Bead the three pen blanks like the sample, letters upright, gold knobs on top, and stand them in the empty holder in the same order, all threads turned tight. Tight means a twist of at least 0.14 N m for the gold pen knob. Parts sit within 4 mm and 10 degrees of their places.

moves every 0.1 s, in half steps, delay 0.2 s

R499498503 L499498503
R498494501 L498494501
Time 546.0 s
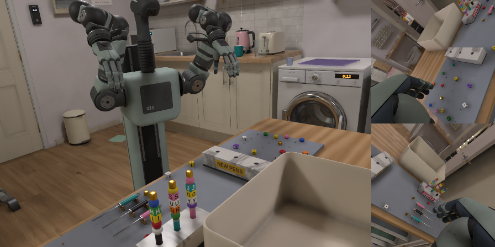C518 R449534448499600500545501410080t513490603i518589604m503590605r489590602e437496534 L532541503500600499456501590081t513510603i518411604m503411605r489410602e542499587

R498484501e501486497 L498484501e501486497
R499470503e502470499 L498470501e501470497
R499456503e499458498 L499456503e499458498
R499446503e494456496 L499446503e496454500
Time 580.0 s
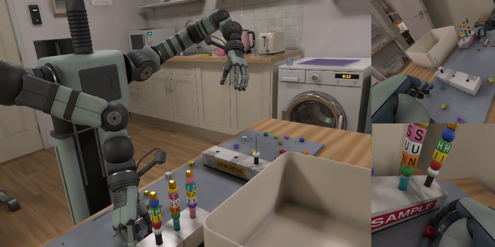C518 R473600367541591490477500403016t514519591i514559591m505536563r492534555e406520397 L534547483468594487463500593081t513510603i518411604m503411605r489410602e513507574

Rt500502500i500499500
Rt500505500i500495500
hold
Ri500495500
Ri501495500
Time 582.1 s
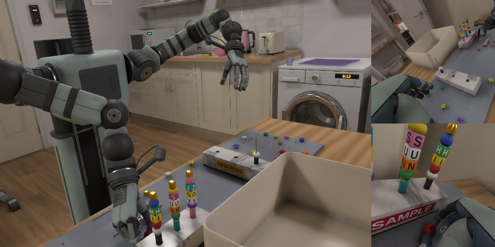C518 R473597368541591490477500403006t515525591i515551592m505537557r492535550e405519397 L534547483468594487463500593081t513510603i518411604m503411605r489410602e513507574

R536402529503478501500
R544396536503474501500e499454516
R550396540503472501500
R559406545503470501500
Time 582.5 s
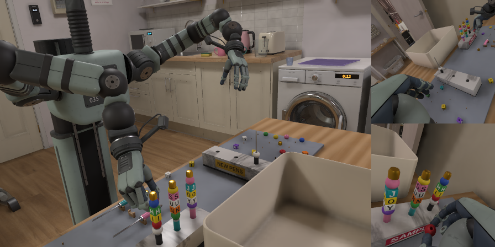C518 R479579372542591496488501401006t515525591i515551592m505537557r492535550e404510399 L534547483468594487463500593081t513510603i518411604m503411605r489410602e513507574

R570420553502468499500
R579446562503462501500
R588466567503456501500
R593484568503454501500
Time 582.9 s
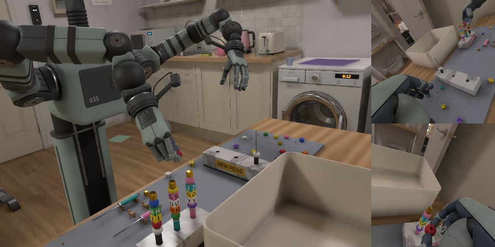C518 R493561383541591507511502401006t515525591i515551592m505537557r492535550e406501404 L534547483468594487463500593081t513510603i518411604m503411605r489410602e513507574

R594496570503456501500
R595506572503456501500e567526532
R594512570504458498500t500503499i501496499
R591518569504458498500
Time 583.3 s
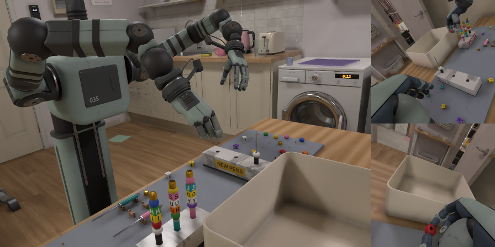C518 R513559399534591521543505410006t515525591i515551592m505537557r492535550e417500411 L534547483468594487463500593081t513510603i518411604m503411605r489410602e513507574

R584522564502462499500t500504498i501496498m500501499r500500499
R565520551502470499500t500505498i501495498
R543514535500480500500t500504498i500496498m500501498
R519504515500490500500t500504499i500497499m500500499
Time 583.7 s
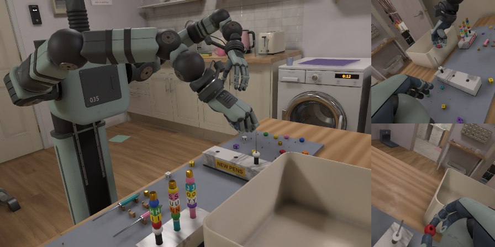C518 R532563414526591533567507427006t515525591i516550591m505537556r492535550e432507420 L534547483468594487463500593081t513510603i518411604m503411605r489410602e513507574

R503500505t500503499
R495498498501500497500m500499501r500500501
Rm500499502
hold
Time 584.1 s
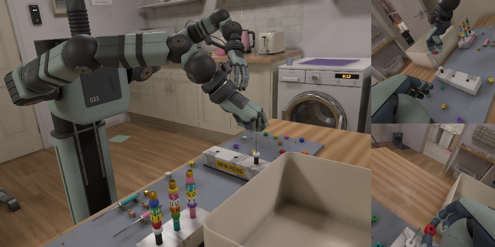C518 R537564417523591535572508431006t514525591i515550592m505537555r492535549e438510426 L534547483468594487463500593081t513510603i518411604m503411605r489410602e513507574

R499500503
R509504509505500502500
R516508515509500505500
R511512513508500503500
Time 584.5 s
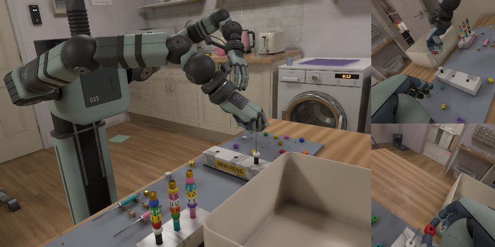C518 R537565417524590535572508431005t514525591i515550592m505536557r492535550e437511426 L534547483468594487463500593081t513510603i518411604m503411605r489410602e513507574

R501514506
R496522500
R496532500
R496544502
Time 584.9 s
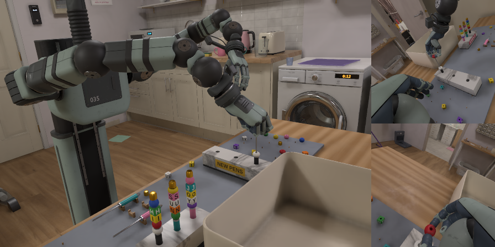C518 R540568419522589539572512432005t514525591i515550592m505536557r492535550e441514430 L534547483468594487463500593081t513510603i518411604m503411605r489410602e513507574

R496552502
R496548502
R496540500t500502499i500498499
R496520500t500501500i500499500
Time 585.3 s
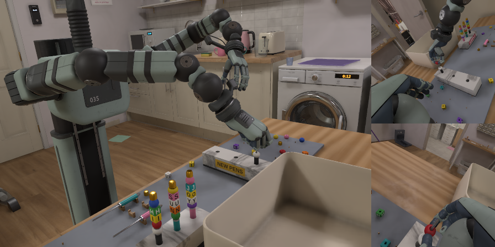C518 R540578420522589540572512432005t514525591i515550592m505536557r492535550e442519428 L534547483468594487463500593081t513510603i518411604m503411605r489410602e513507574

R494506501t500499500i500501500
hold
Rt500499500i500501500
Rt500499500i500501500
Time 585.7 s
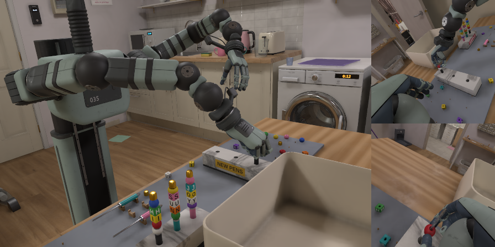C518 R540582420522589539572512432007t514524591i515551592m505536557r492535550e442522428 L534547483468594487463500593081t513510603i518411604m503411605r489410602e513507574

Rt500496500i500503500
Rt499493501i499508500m500500502r500500502
Rt499495500m500500503r500499503
Rt500499499m500500504r500499504
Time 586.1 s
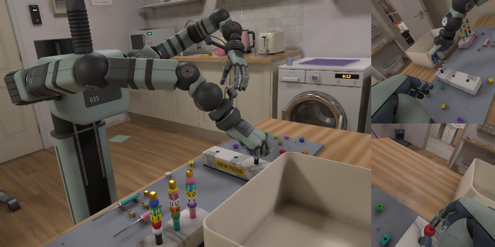C518 R540582420522589539572512432010t514522591i515553592m505536557r492535550e442522428 L534547483468594487463500593081t513510603i518411604m503411605r489410602e513507574

Rm500500503
Rm500500502r500500502
Rm500500502
Rr500500501
hold
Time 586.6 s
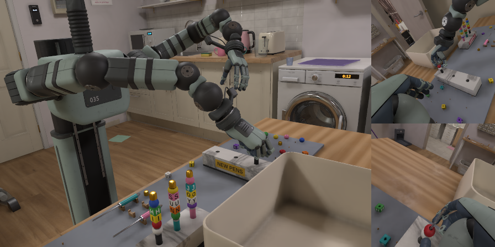C518 R540582420522589539572512432016t514519590i514559592m505536562r492534555e442521428 L534547483468594487463500593081t513510603i518411604m503411605r489410602e513507574

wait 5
Lm500501500
Li498500500m500513500r500507501
Li497500500m500540488r500532497
Li496500500m501547471r501553476
Li497500500m502537460r502548460
Li498500500m502517468r502525458
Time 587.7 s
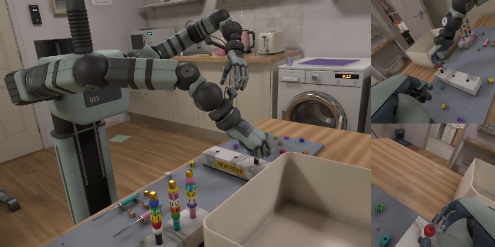C518 R540582420522589539572512432016t514519590i514559592m505536563r492534555e442521428 L534547483468594487463500593074t513510603i516411604m503437601r489429602e513507574

Lr501506474
Lr501499490
Lm500500498r500500496
R485490492 L488508493500504496500t500497501i500503501m500500499
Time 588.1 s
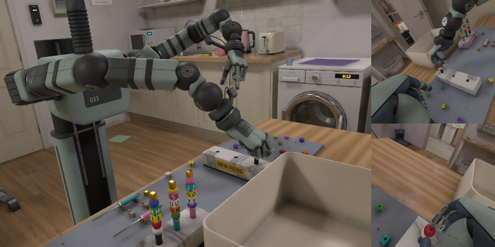C518 R540582420522589539572512432016t514519590i514559592m505536563r492534555e442521428 L534547483468594487463500593061t513510603i513411604m505463564r492466558e513507574

R469476477 L471526476501510488500t500493501i500507501
R441464464498496501500 L452548456502518481500t500491499i500510498
R410460461497490499500e418458417 L435568438503524474500t500490494i500511493
R387460463495486498500e395460411 L424582430503528470500t500489489i500510489e523496438
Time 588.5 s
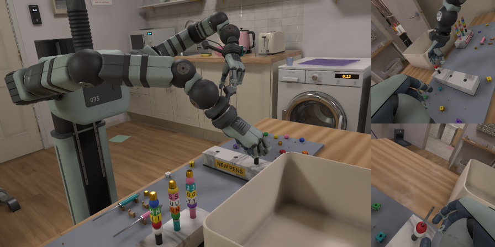C518 R536579417522589539572512432016t514519590i514559592m505536563r492534555e439519424 L531551480473596489468501595054t513506604i513416605m505463562r492466555e513507573

R379460465495484498500 L419584428501530471500t500489488i500509489
R376458464495484498500 L420584430501530471500t500490491i500509493
R376460464496482500500 L422584431500530469500t501490495i501510496
R376460464496482500500 L424586430500530469500t501490498i501510499
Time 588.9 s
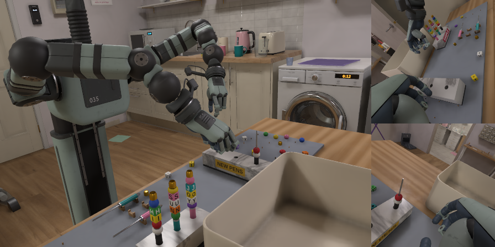C518 R512570408520591538579508439016t514519590i514559592m505536563r492534555e418510406 L516569465492600496489503599033t513492594i513430594m505463562r492466555e517505561

R376460464496484500500 L425584432501528471500t501495500i501505500
R375460462496484500500e380498480 L435572443503524474500i500504500
R376462464496482500500 L451550459501518479500
R376460464495482498500 L471528476499512489500
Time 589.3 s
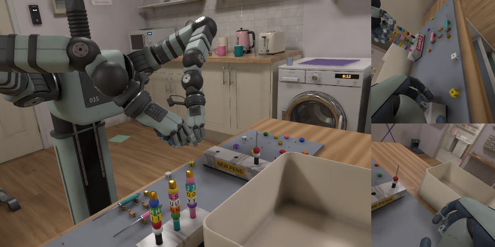C518 R487562400517592536585505448016t514519590i514559592m505536563r492534555e391504397 L501587450513599497510501599018t514483591i514440592m505463562r492466555e519504536

R377460466495482498500 L489510492t500498499
R380460467494484501500 L498502501t499499499i500501500
R384460467494484501500 Lt500495498i501506498m500500499r500500499
R401466470496486500500 Lt500499500i500501500m499500500r500499500
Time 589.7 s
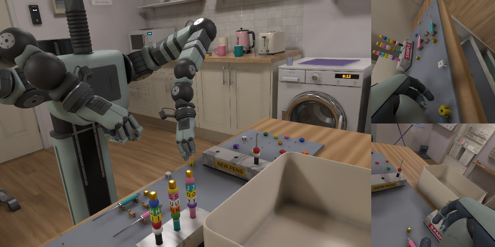C518 R460554391514593534591501459016t514519590i514559592m505536563r492534555e365506397 L496593445520598497518500598017t514482591i514442592m505463562r492466555e517505523

R427476477498488501500 L501498502499500498500t500499500i500501500m499500500r500499500
R456486488 Lt500499501i499497501m500500501r500500501
R483492497
Lt500499500
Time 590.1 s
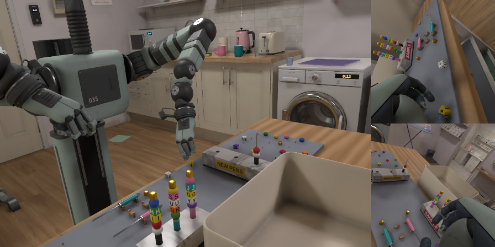C518 R441548385512594533595499468016t514519590i514559592m505536563r492534555e350510400 L496592445521598496518500598014t514480590i514444591m505463562r492466555e517506523

hold
hold
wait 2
R504498503 L502500504
hold
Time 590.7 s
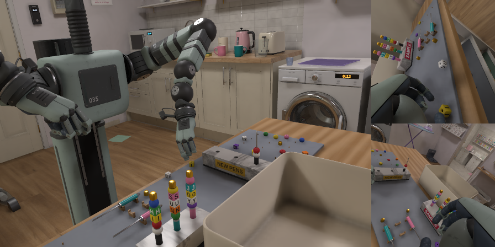C518 R440547385511594533595500468016t514519590i514559592m505536563r492534555e349510401 L496592445521598496518500598013t514479590i514442592m505463563r492466556e517505523

R502498504
hold
L499498503
L501500502
L505514497500502500500
L512528492500504500500e510530493
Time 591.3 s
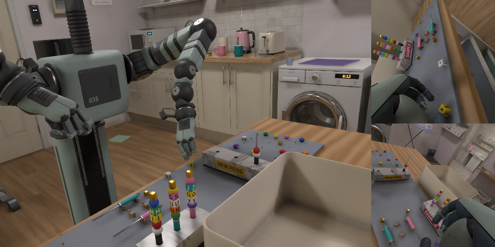C518 R441547385511594533595500468016t514519590i514559592m505536563r492534555e349510400 L496593445521598496518500598013t514479590i514442592m505463563r492466556e518506523

L511532495
L504528500
L501516502
hold
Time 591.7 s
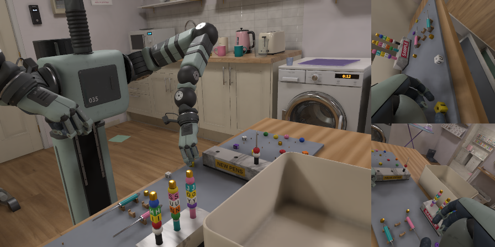C518 R441547385511594533595500468016t514519590i514559592m505536563r492534555e349510400 L498597444521598496519500598013t514479590i514442592m505463563r492466556e519510522

L499498503
Lt500499500i500502500
Lt501495500i501505500
hold
Li501505500
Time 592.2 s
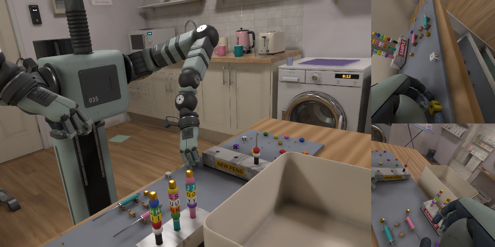C518 R441547385511594533595500468016t514519590i514559592m505536563r492534555e349510401 L498600444521598496519500598013t514478590i514442592m505463563r492466556e519511521

Lt500498500i500505500
Li500505500
Lt500499500i501505500
Lt500501499i500501499m500500499r500500499
